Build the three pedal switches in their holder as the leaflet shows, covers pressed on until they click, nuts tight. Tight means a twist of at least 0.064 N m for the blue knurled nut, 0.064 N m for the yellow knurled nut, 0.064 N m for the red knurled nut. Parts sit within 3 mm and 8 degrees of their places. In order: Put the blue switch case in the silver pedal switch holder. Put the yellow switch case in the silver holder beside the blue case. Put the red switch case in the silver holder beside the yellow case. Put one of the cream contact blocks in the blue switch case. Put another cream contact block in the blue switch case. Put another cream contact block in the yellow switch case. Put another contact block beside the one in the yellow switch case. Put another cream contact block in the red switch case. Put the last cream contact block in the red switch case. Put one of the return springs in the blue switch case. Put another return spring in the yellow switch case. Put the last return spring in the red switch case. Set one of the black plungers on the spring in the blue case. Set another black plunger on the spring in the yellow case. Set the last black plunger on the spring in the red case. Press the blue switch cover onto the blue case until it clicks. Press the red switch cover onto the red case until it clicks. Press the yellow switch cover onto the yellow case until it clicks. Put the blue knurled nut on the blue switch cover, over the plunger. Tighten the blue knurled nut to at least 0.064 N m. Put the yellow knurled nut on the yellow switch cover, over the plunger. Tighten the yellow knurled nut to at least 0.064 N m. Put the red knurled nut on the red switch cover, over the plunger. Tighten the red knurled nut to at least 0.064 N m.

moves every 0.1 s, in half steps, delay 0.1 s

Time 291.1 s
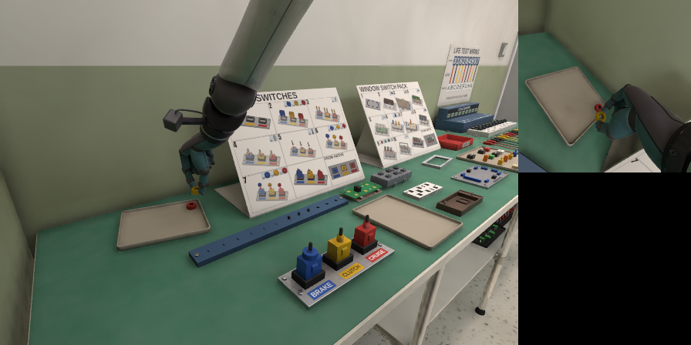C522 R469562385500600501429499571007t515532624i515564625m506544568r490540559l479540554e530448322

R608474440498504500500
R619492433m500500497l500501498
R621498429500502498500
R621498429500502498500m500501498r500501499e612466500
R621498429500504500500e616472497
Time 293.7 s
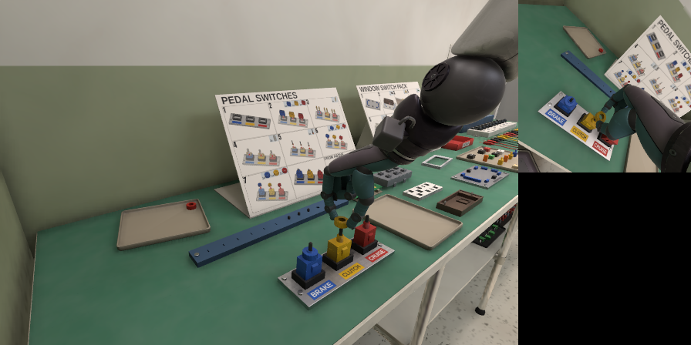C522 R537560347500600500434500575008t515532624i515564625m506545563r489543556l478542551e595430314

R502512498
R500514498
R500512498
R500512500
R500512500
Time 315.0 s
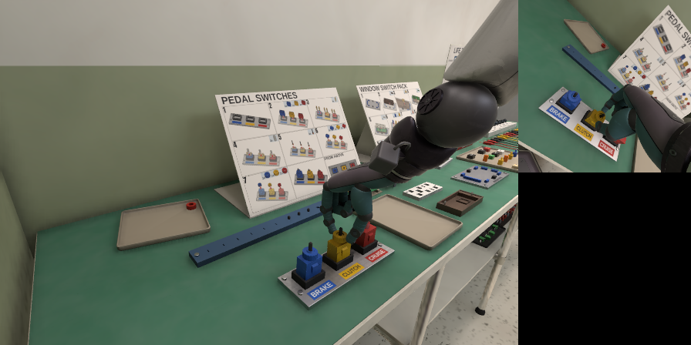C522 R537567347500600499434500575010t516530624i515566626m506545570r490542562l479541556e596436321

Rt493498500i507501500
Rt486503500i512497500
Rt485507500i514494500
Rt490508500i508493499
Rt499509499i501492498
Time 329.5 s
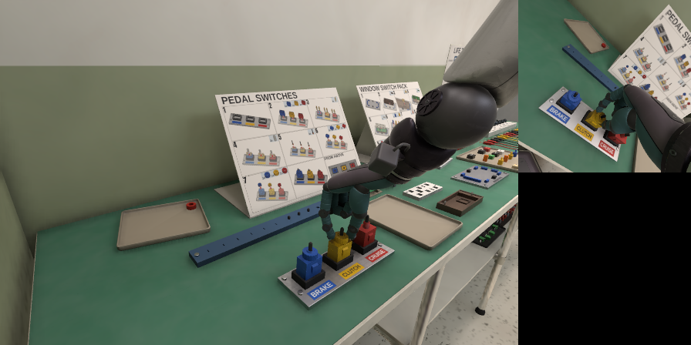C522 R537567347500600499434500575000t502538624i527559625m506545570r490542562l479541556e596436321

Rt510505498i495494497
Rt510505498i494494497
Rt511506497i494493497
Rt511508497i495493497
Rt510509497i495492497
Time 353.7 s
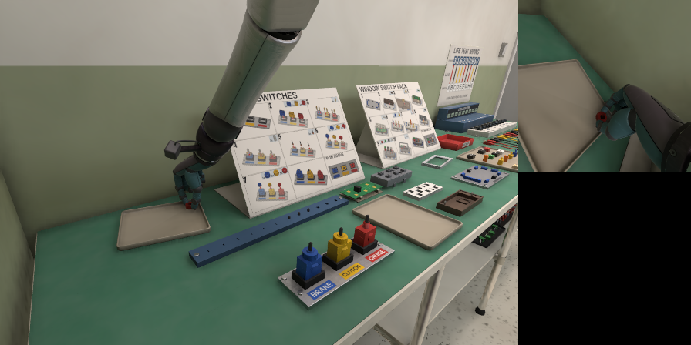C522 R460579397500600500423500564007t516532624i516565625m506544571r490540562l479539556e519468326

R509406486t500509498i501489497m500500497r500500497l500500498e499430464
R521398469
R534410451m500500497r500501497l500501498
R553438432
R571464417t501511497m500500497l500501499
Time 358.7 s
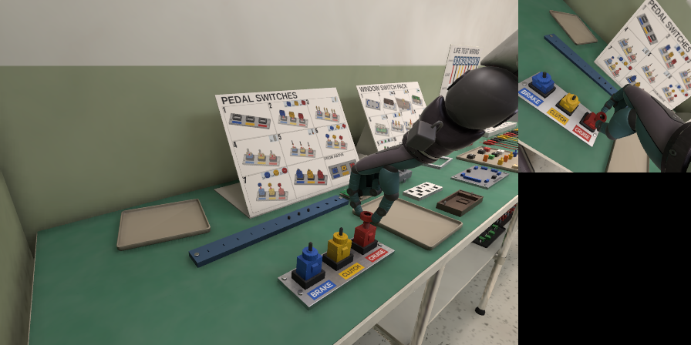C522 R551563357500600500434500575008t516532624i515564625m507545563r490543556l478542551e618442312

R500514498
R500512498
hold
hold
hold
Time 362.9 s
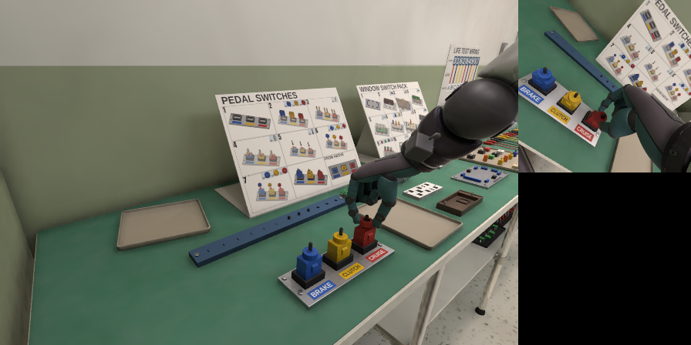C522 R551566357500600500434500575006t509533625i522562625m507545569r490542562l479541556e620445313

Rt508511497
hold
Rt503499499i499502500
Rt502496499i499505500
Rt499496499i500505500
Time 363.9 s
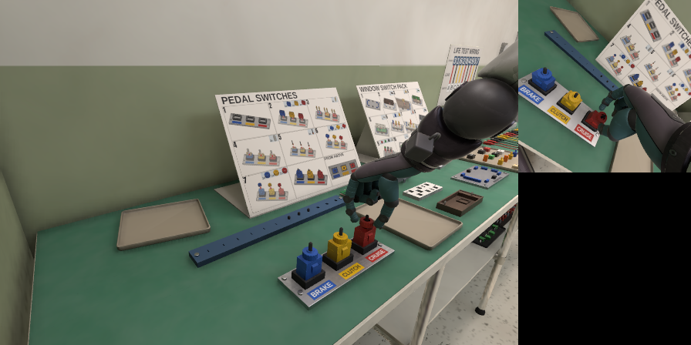C522 R551566357500600500434500575011t506530624i526566625m507545569r490542562l478541557e620445313

Rt505510499i497490498
Rt508510499i494490498
Rt509506500i495493499
Ri495494498
Rt510505499
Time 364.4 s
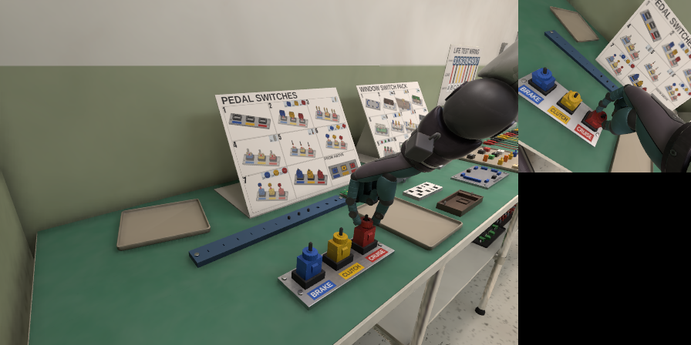C522 R551566357500600500434500575000t503537624i527559625m507545569r490542562l478541557e620445313

Rt510506498i495494497
Rt510507497i494494497
Rt511508497i494493497
Rt510509497i494492497
Rt509510497
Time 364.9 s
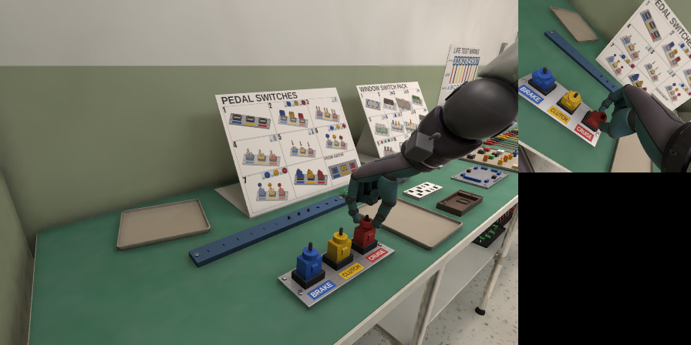C522 R551566357500600500434500575007t510532625i521563625m507545569r490542562l478541557e620445313

Rt507511497
Rt503500499i498502500
Rt502497499i499505500
Rt501496500i499505500
Rt496497500i503503500
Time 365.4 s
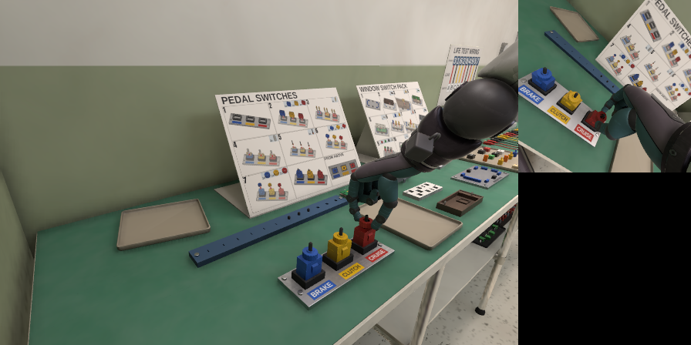C522 R551566357499600500434500575011t517530625i515566625m507545569r490542562l478541557e620445313

R500500500t489500500i509500500
Rt485505500i514495500
Rt486507500i513493500
Rt494508500i506492500
Rt502510499i498491498
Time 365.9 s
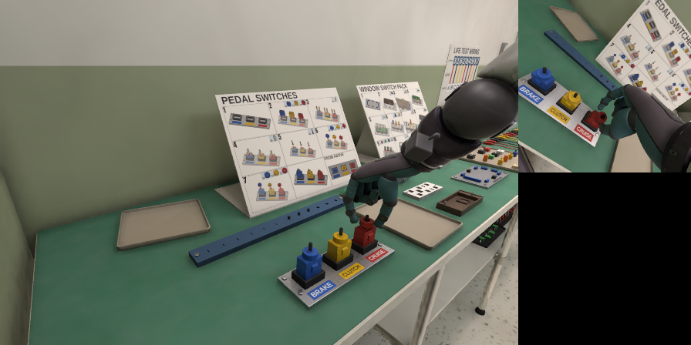C522 R551567357500600500434500575009t503531625i528565625m507545569r490542562l478541557e620445314

Rt508511499i494490498
Rt509507500
Rt508506499
Rt509505499i496494498
Rt509506498i495494497
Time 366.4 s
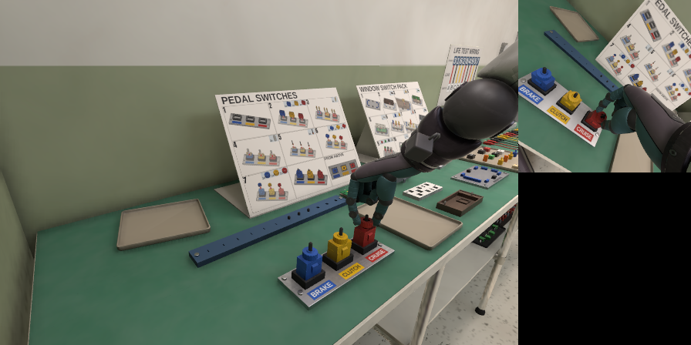C522 R551566357500600500434500575001t504536625i527559626m507545569r490542562l478541557e620445314

Rt510506498i494494497
Rt511507497i494494496
Rt510509497i494493497
Rt510510497i495492497
hold
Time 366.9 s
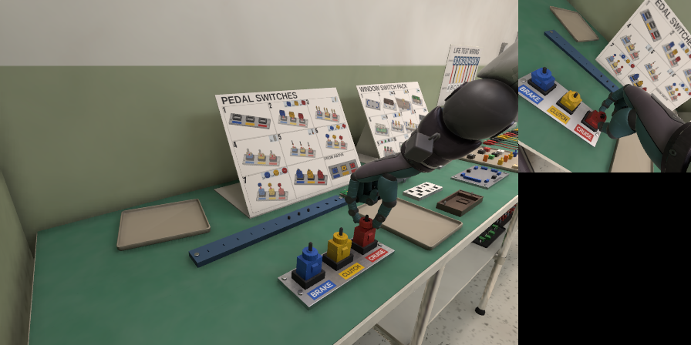C522 R551567357500600500434500575007t512532625i520563625m507545569r490542562l478541557e620445314

Rt504500499i497500500
Rt502498499i498503500
Rt501496499i498505500
Rt498497500i501504500
Rt492499500i507501500
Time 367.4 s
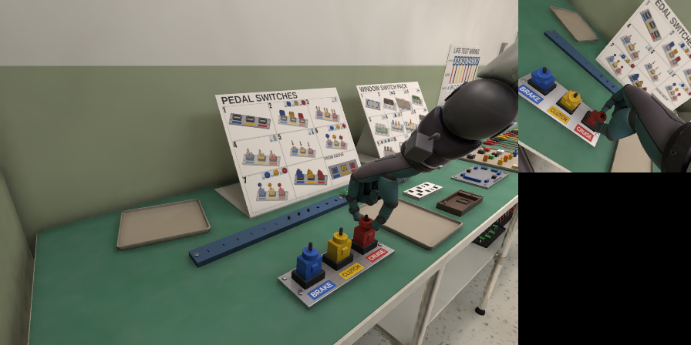C522 R551567357500600500434500575012t517529624i515567625m507545569r490542562l478541557e620445314

Rt487503500i513497500
Rt485507500i514494500
Rt491508500i509493499
Rt499509500i502492499
Rt506510499i496490498
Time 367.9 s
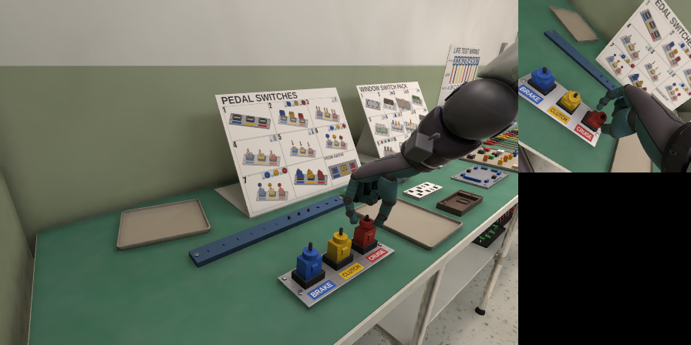C522 R551567357500600500434500575007t501532625i530563625m507545569r490542562l478541557e620445314

Rt508510499i494490498
Rt508506499i495493498
Rt508505499i495494498
Rt509505499
Rt510506498i495494497
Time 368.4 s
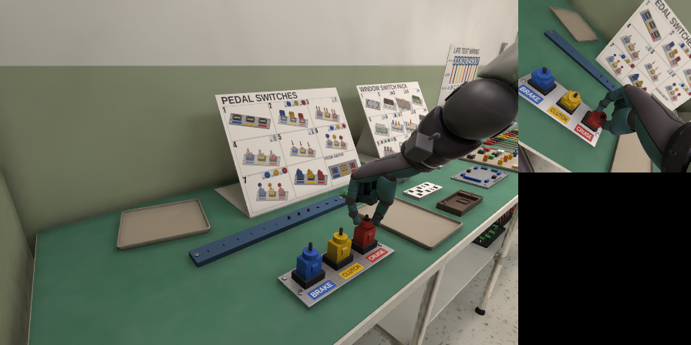C522 R551566357500600500434500575001t504536625i527559625m507545569r490542562l478541557e620445314

Rt510507498i494494497
Rt511508497i494494497
Rt510509497i494492497
Rt509510497
Rt508511497
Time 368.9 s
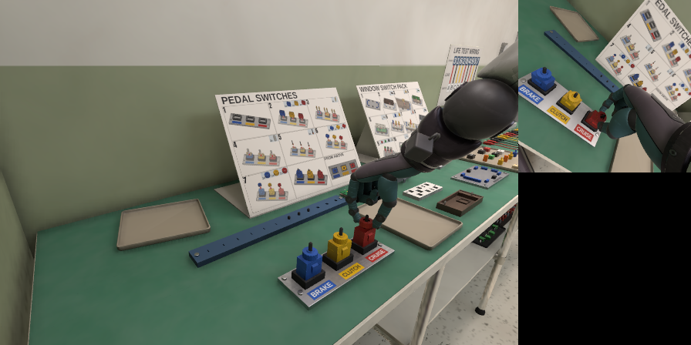C522 R551567357500600500434500575008t512532625i519563625m507545569r490542562l478541557e620445314

Rt503500499i498502500
Rt502497499i499505500
R498500498t500496499i499505500
Rt495498500i504503500
Rt488501500i510499500
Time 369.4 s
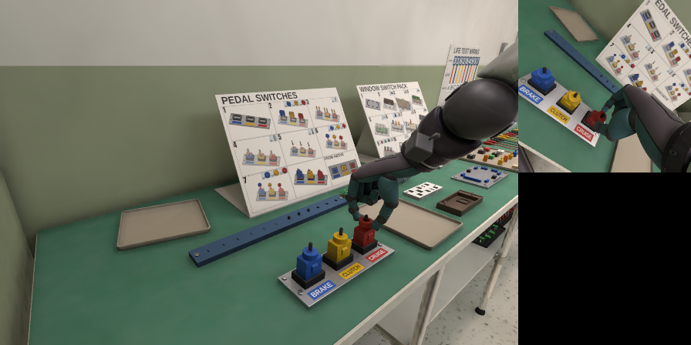C522 R551567357500600500434500575013t517529624i515567625m507545569r490542562l478541557e620445314

R500500498t484505500i514495500
Rt488508500i512493500
Rt496508500i505492499
Rt504510499i498491498
Rt508511499i494489498
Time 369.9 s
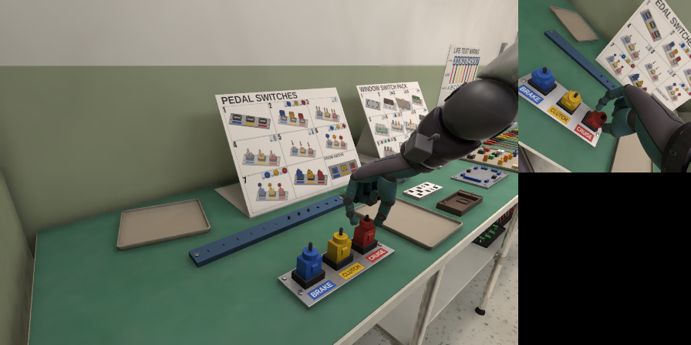C522 R551567357500600500434500575005t501534624i530562625m507545569r490542562l478541557e620445314

Rt509507500i495493499
hold
Rt509505499i496494498
Rt509506498i494494497
Rt510506498i494494497
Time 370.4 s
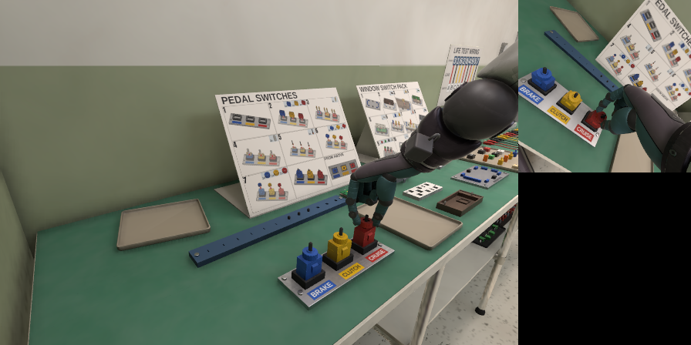C522 R551567357499600500434500575002t505536625i527559625m507545569r490542562l478541557e620445314

Rt511508497i494494497
Rt511509497i495493497
Rt510510497i495492497
hold
Rt503500499i497501500
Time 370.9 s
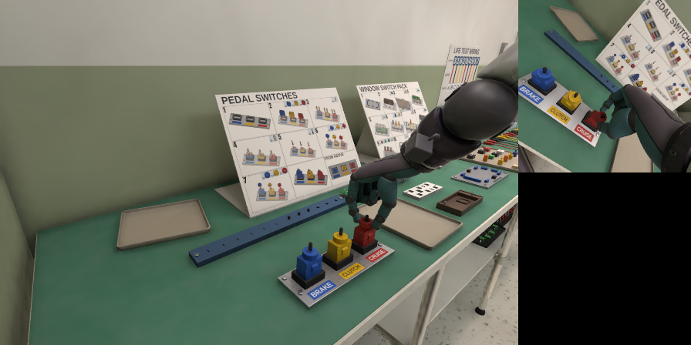C522 R551567357500600500434500575008t514531625i518563625m507545569r490542562l478541557e620445314

Rt502498499i499504500
Rt501497499i499505500
Rt498497500i502504500
Rt491499500i508501500
Rt485504500i513496500
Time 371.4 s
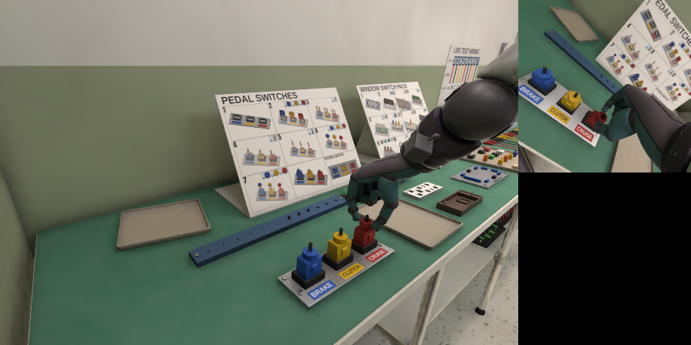C522 R551567357500600500434500575014t517528624i515568625m507545569r490542562l478541557e620445314

Rt485507500i513493500
Rt492508500i507492500
Rt501509500i500491499
Rt507511499i495490498
Rt509510498i495490497
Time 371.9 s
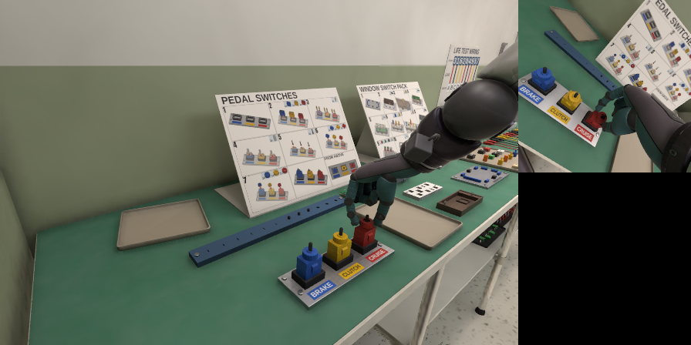C522 R551567357500600500434500575002t501535625i529560625m507545569r490542562l478541557e620445314

Rt509506499i496494498
Rt509505499i496494497
Rt510505499i495494497
Rt510506498i494494497
Rt511507497i494494497
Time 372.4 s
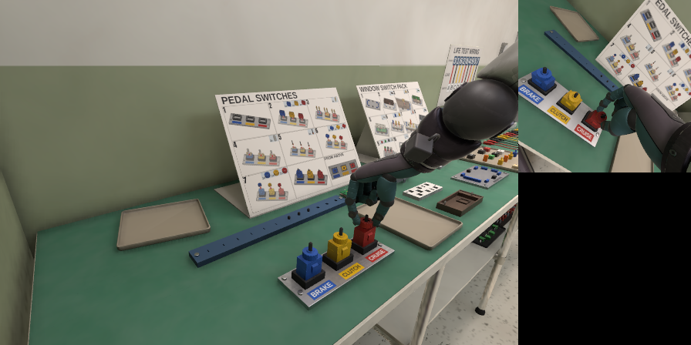C522 R551567357500600500434500575002t505535625i526560625m507545569r490542562l478541557e620445314

Rt511508497i494493497
Rt510509497i495492497
Rt508510497i496491497
Rt506511497i498491498
Rt502499499i498503500
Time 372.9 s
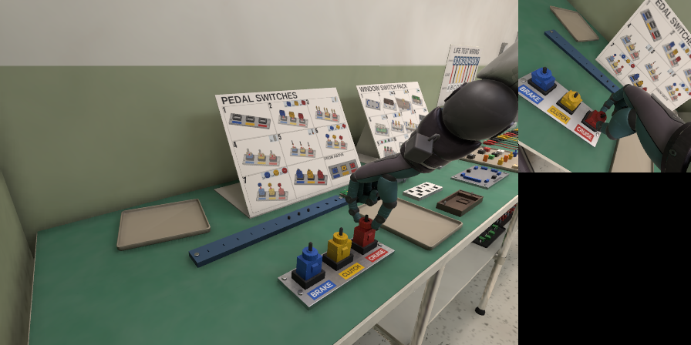C522 R551567357500600500434500575008t515531625i517564625m507545569r490542562l478541557e620445314

Rt502496499i499505500
Rt499496500i500504500
Rt494498500i506502500
Rt487502500i512498500
Rt484506500i514494500
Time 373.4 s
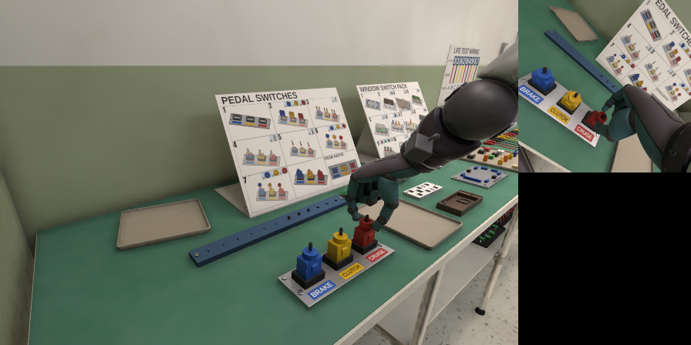C522 R551567357500600500434500575014t516527624i516568625m507545569r490542562l478541557e620445314

Rt489508500i510493500
Rt498509500i503492499
Rt505510499i496491498
Rt508511499i494490498
Rt508506499i495493498
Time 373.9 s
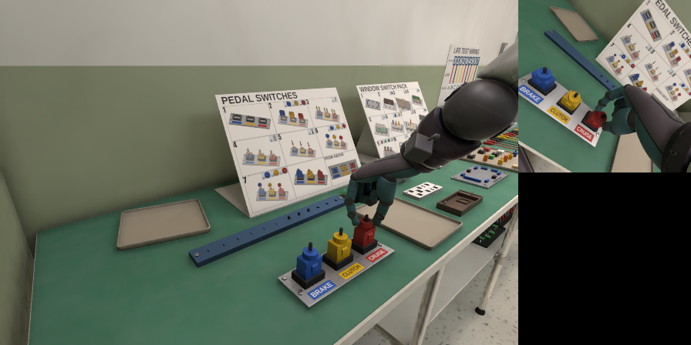C522 R551567357500600500434500575000t502537624i529559625m507545569r490542562l478541557e620445314

Rt509505499i496494498
Ri496494498
Rt510506498i495494497
Rt510507498i494494497
Rt511508497i494494497
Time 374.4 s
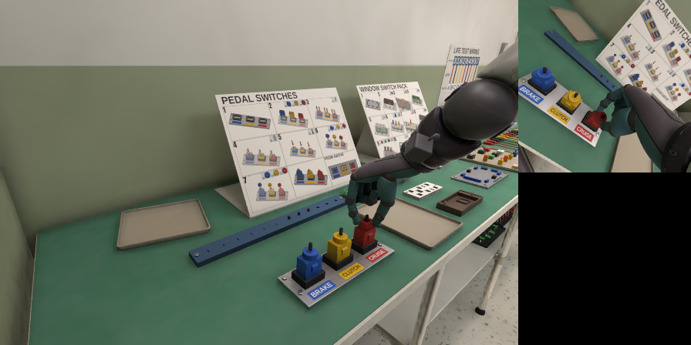C522 R551567357500600500434500575004t506534625i525561625m507545569r490542562l478541557e620445314

Rt511509497i495493497
Ri496491497
Rt508511497
Rt503500500i498501500
Rt502497499i499504500
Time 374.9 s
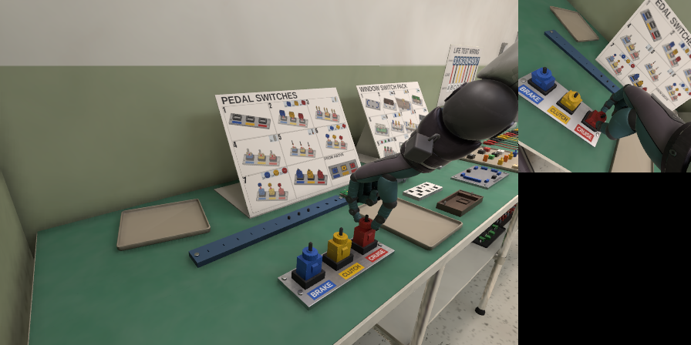C522 R551567357500600500434500575009t516531625i516564625m507545569r490542562l478541557e620445314

Rt500496499i499505500
Rt496497500i503503500
Rt489500500i509500500
Rt485505500i514495500
Rt487507500i513493500
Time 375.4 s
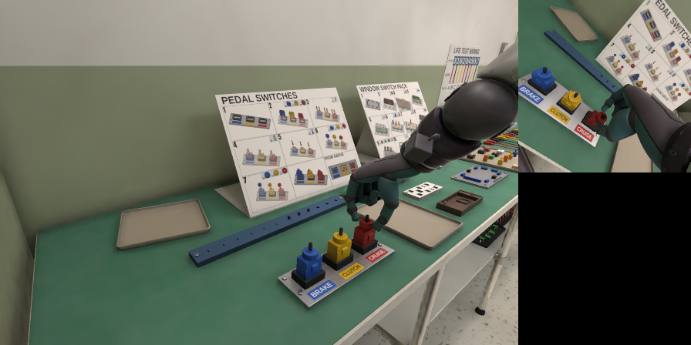C522 R551567357500600500434500575015t513527625i519568625m507545569r490542562l478541557e620445314

Rt494508500i506492500
Rt502510500i498491499
Rt507511499i494490498
Rt510507500
Rt509506499i496494498
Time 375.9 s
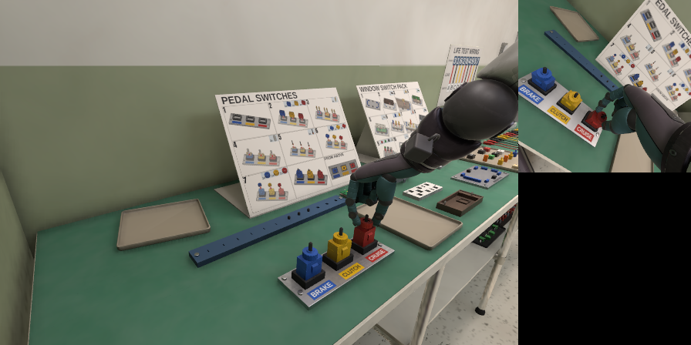C522 R551567357500600500434500575000t502537625i528559625m507545569r490542562l478541557e620445314

Rt509505499i496494497
Rt509506498i495494497
Rt510507498i494494497
Rt511507497i494494497
Rt511508497i494493497
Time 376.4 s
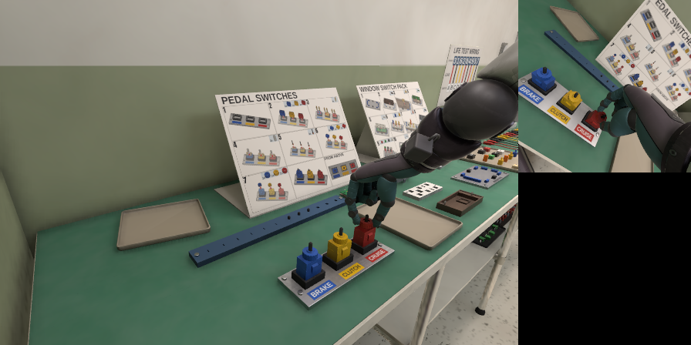C522 R551567357500600500434500575004t507534625i524561625m507545569r490542562l478541557e620445314

Rt510510497i495492497
Rt508511497
Rt504501499i498500500
Rt502498499i498503500
Rt501496499i499504500
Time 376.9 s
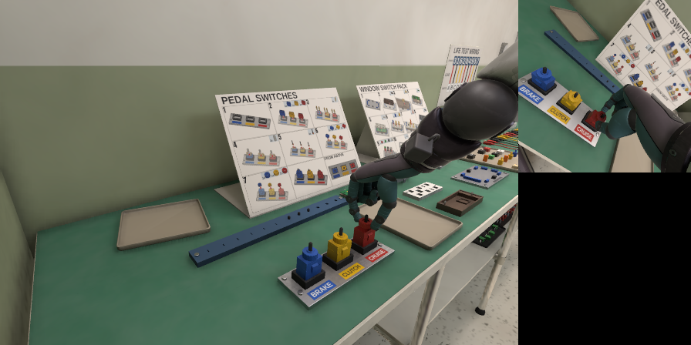C522 R551567357500600500434500575009t517531625i516564625m507545569r490542562l478541557e620445314

R500500498t498497500i501503500
Rt492499500i507501500
Rt486503500i512497500
Rt485507500i514494500
Rt491508500i509493500
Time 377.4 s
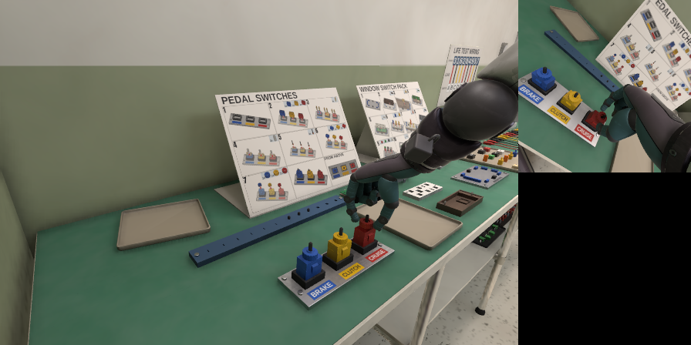C522 R551567357500600500434500575013t510528624i521567625m507545569r490542562l478541557e620445314

Rt499509500i502492499
Rt506510499i496490498
Rt508510499i494490497
Rt509506499i495493498
hold
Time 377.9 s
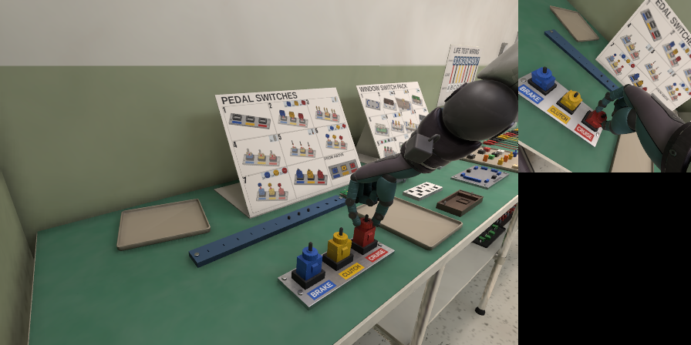C522 R551567357500600500434500575000t503537624i528559625m507545569r490542562l478541557e620445314

Rt509505499i495494498
Rt510506498i494494497
Rt511507498i494494497
Rt511508497i494493497
Rt511510497i495492497
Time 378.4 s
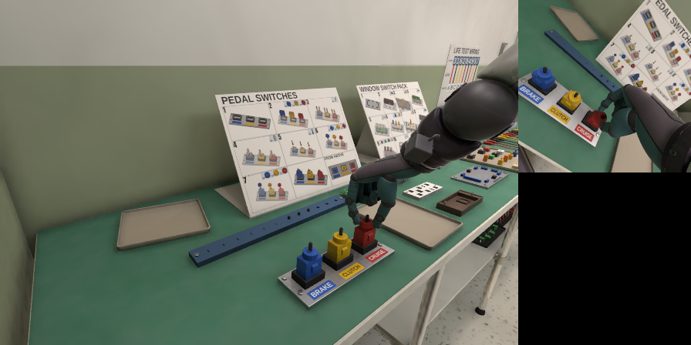C522 R551567357500600500434500575006t507533625i522562625m507545569r490542562l478541557e620445314

Rt510511497i496491497
hold
Rt502499499i498502500
Rt501496499i499505500
Rt499496499
